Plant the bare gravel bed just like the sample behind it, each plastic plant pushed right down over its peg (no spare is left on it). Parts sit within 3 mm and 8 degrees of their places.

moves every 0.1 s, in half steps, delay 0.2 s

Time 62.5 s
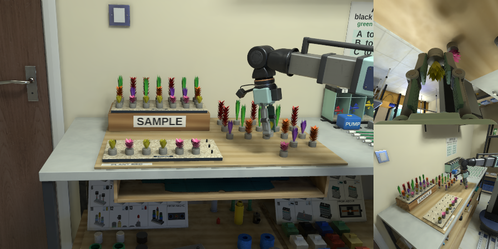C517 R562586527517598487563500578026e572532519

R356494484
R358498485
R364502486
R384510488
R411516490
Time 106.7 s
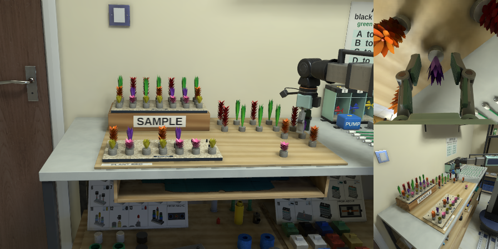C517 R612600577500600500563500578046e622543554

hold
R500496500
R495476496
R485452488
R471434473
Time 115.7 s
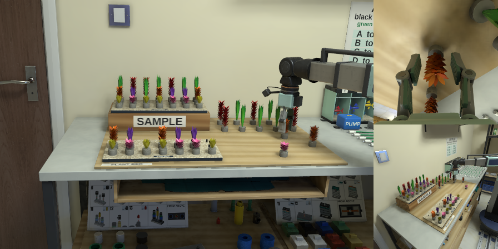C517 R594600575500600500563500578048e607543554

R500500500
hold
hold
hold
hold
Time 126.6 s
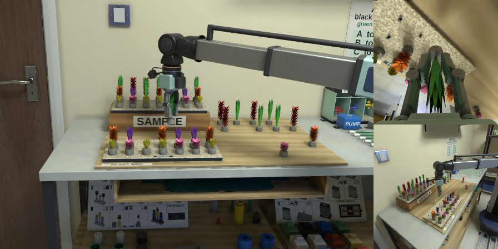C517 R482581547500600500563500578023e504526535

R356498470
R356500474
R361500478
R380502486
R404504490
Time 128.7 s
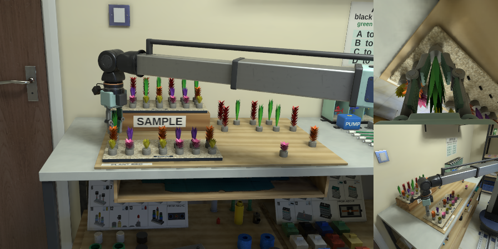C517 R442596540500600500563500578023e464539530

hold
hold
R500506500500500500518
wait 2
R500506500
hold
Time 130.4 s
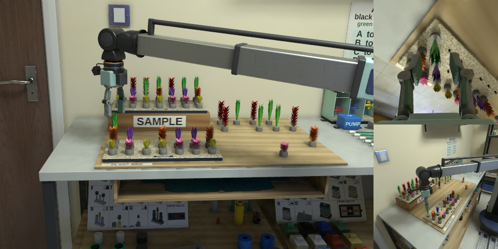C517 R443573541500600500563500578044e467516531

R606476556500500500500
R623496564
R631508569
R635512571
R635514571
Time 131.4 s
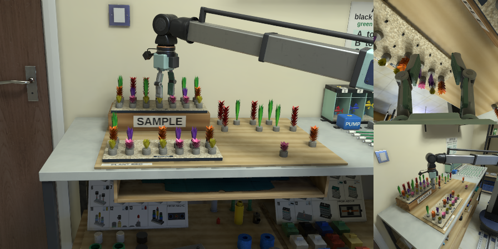C517 R488567565500600500563500578049e511514552

R635516571
R635520571
R635522571
R634528570
R630532567
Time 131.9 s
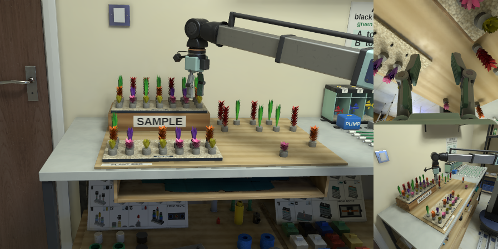C517 R514570579500600500563500578049e535517564

R615538560
R591542547
R560538531
R532526518
hold
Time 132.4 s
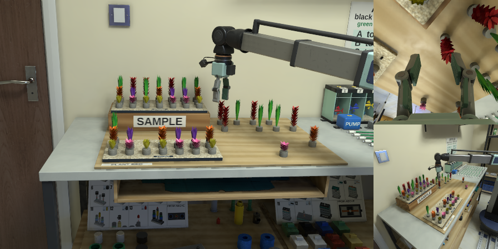C517 R537577591500600500563501578049e555523573

hold
hold
hold
R501538497
R501574497
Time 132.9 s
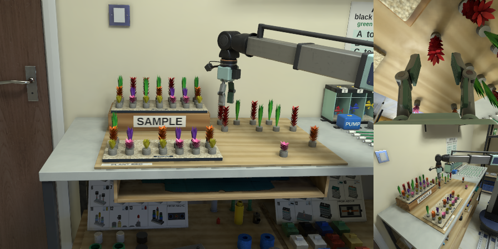C517 R539580592500600500563500578049e556525574

R502604499
R500610500
R502588499
R502558499
R500528500
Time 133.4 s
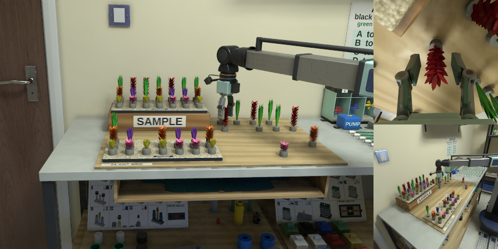C517 R540596592500600500563500578049e556540574

R500512500
hold
R500502500500500500471
R500500500
hold
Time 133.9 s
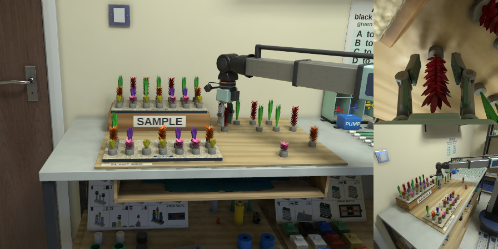C517 R540600592500600500563500578049e556543573

hold
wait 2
R499496498
R490476495
R478456488
R455440474
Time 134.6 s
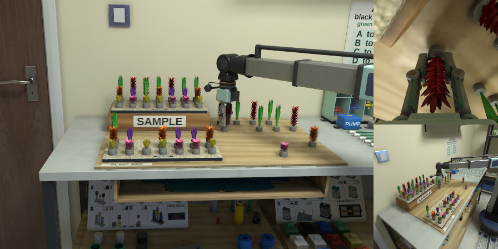C517 R540600592500600500563500578025e556542573

R432438460
R409442446
R390448434
R380458429
R373466426
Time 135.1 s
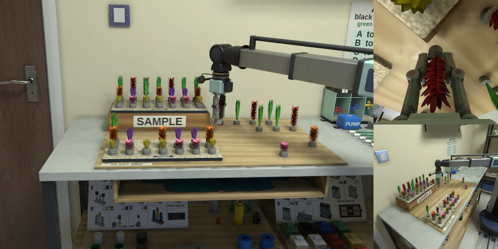C517 R528589585500600500563500578025e544532567

R371472423
R371478423
R371482423
R369484424
R368484422
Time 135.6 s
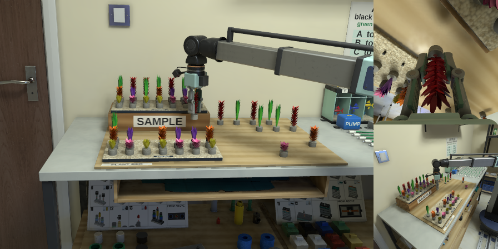C517 R504583571500600500563500578025e521527554

R368486422
R370488421
R370490421
R371494423
R376498427
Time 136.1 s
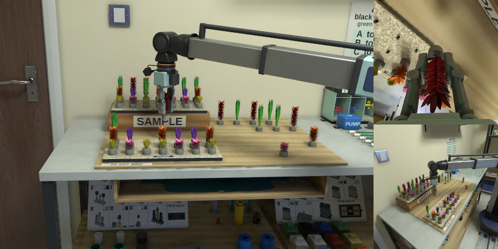C517 R478580555500600500563500578025e497525541

R394506437
R418514452
R450514470
hold
hold
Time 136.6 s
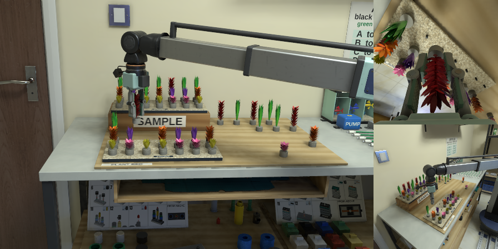C517 R457581543500600500563500578025e478526532

R496500498
hold
hold
R500522500
R500542500
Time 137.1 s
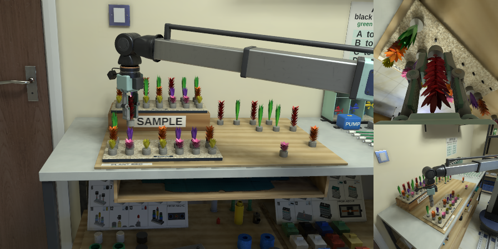C517 R454581541500600500563500578025e477526531

R500562500
R500564500
R500554500
R500544500
R500538500
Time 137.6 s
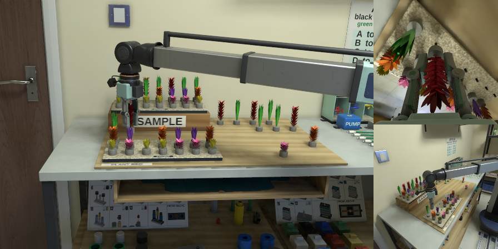C517 R454590541500600500563500578025e477535531

R500534500
R500526500
hold
hold
hold
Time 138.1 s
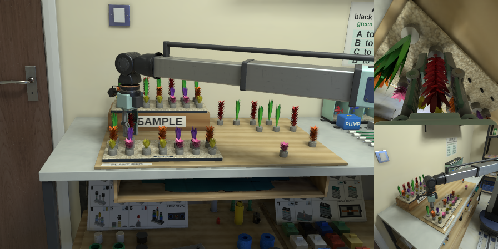C517 R455597541500600500563500578025e477540531

R500508500500500500519
hold
hold
hold
R500498500
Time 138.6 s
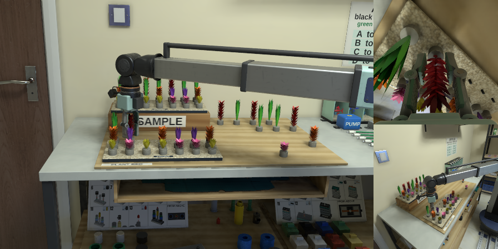C517 R454598541500600500563500578045e477541531

hold
R500482500
R500450500
R500414500
R500386500
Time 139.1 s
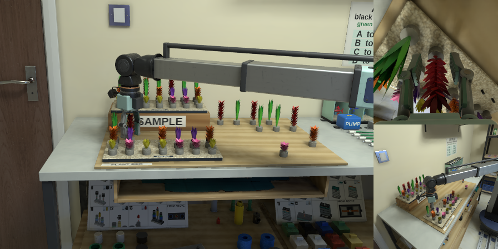C517 R454595541500600500563500578044e477539531

R505374504
R515376512
R530392526499500498503
R549416545
R569444561499500498504
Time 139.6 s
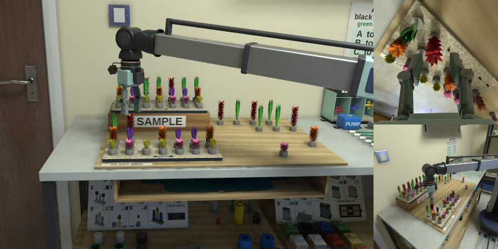C517 R456573543500600500563500578044e479518532

R587468575500500500500
R599486586
R604496590
R606500594
R607502596
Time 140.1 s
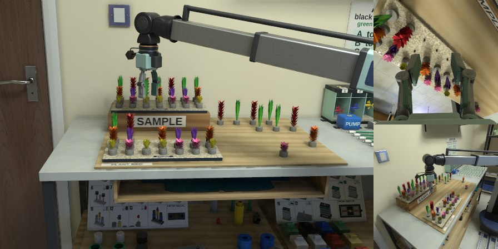C517 R472565557500600500563500578048e494512545

R609502595
R609500595
R609500595
R607502596
R607504596
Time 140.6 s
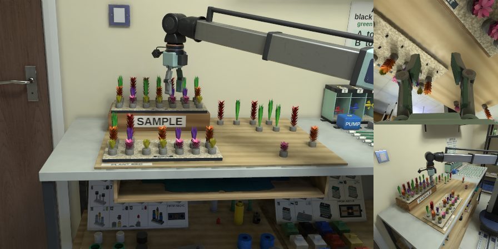C517 R494566576500600500563500578048e514512561

R606506594
R608508593
R608512593
R608518593
R606524594
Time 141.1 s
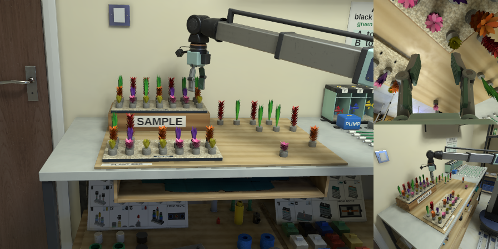C517 R515567595500600500563500578048e533513578

R599534586
R589544578
R572550561
R551554544
R530546526
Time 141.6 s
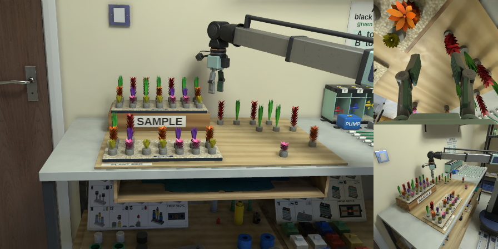C517 R534574611500600500563500578048e549519592

hold
R506514506
hold
hold
R500538500
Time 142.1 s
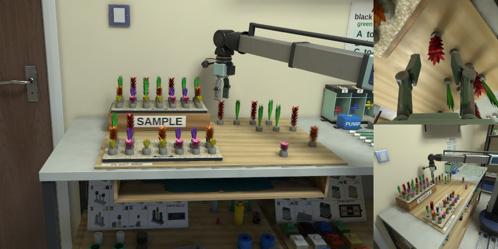C517 R537579615500600500563500578048e553524595

R500574500
R500606500
R500612500
R502588499
R502558499
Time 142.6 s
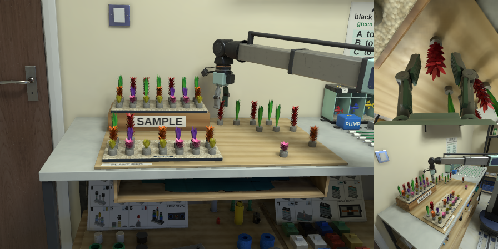C517 R537593615500600500563500578048e553536595

hold
R500512500
hold
R500502500500500500472
hold
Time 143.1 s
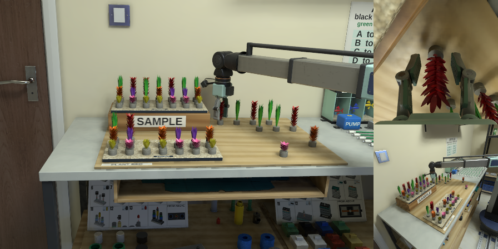C517 R537600615500600500563500578048e553543595

R500500500
hold
hold
hold
R499496498
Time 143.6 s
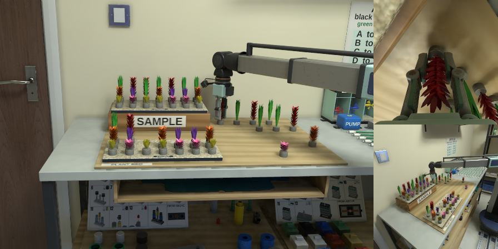C517 R537600615500600500563500578025e553543595

R498476489
R495452477
R491434451
R484430425
R475438400
R465448380
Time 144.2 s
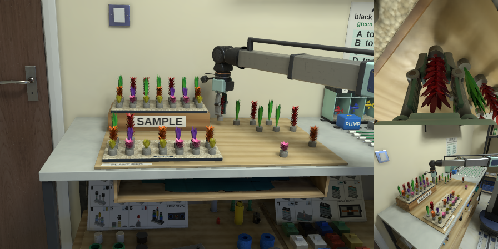C517 R536592609500600500563500578025e552535589

R455462372
R446470369
R438476371
R427482373
R417488380
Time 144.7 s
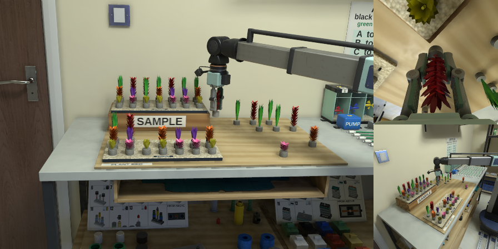C517 R527584584500600500563500578025e545528567

R409490385
R400492393
R393494402
R384496410
R378496418
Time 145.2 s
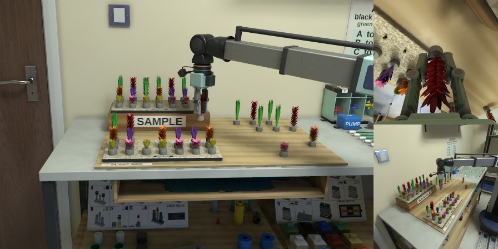C517 R509581562500600500563500578025e529526547

R372496427
R368496436
R367498446
R370500454
R386502465
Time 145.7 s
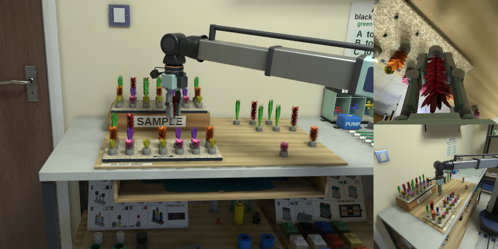C517 R485581548500600500563500578025e506526535

R409504475
R442504487
R470502493
hold
hold
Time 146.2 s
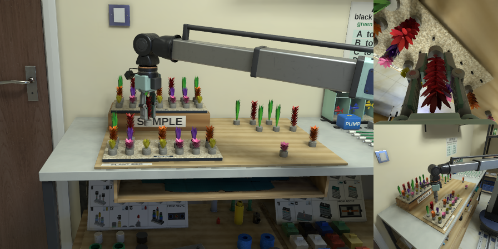C517 R468581543500600500563500578025e490526532

hold
R500522500
R500542500
R500562500
R500566500
R500556500
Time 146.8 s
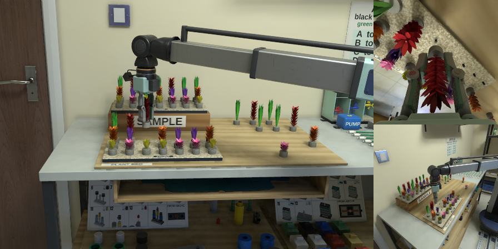C517 R467585543500600500563500578025e490531532

R500544500
R500538500
R500532500
R500524500
hold
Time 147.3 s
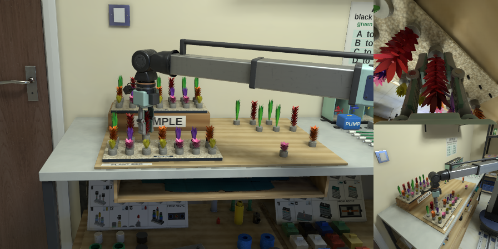C517 R467595543500600500563500578025e490539532

hold
hold
R500506500500500500519
hold
hold
hold
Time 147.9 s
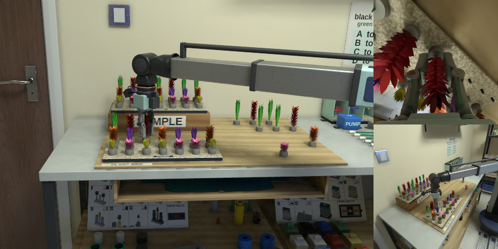C517 R467597543500600500563500578025e490540532

R500502500
hold
R500482500
R500446500
R500408500
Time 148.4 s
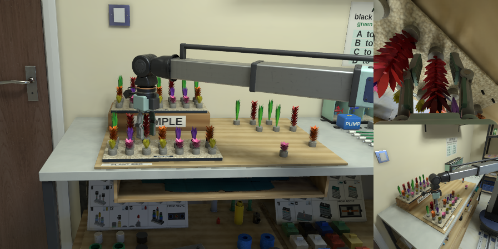C517 R467597543500600500563500578044e490540532

R501378502
R509368506
R520374516
R540396534499500498503
R565426554
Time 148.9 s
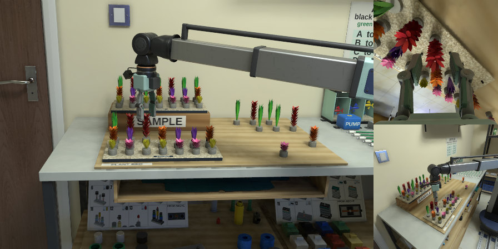C517 R468576544500600500563500578044e491521532

R585456572500500500505
R603480584
R611494591
R615502596
R616504597
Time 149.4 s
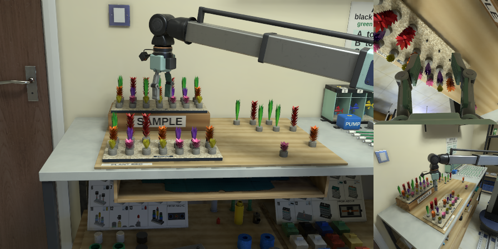C517 R484566557500600500563500578049e506513544

R618506598
R618506598
R618506598
R618506598
R617506599
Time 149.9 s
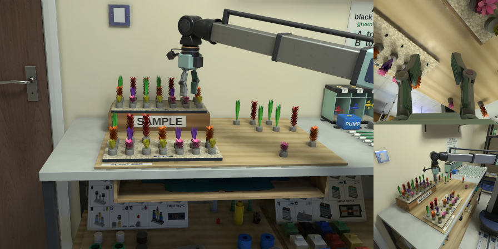C517 R507567576499600500563500578049e527514561

R618508598
R616510597
R617512596
R617514596
R617520596
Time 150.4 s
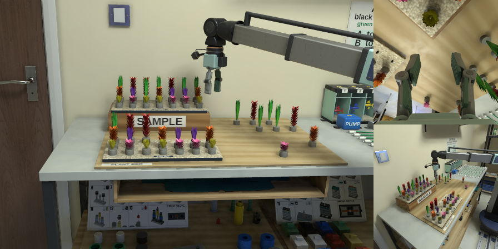C517 R530569596499600500563500578049e548515578

R613526594
R600532584
R579538566
R554534544
R528524522
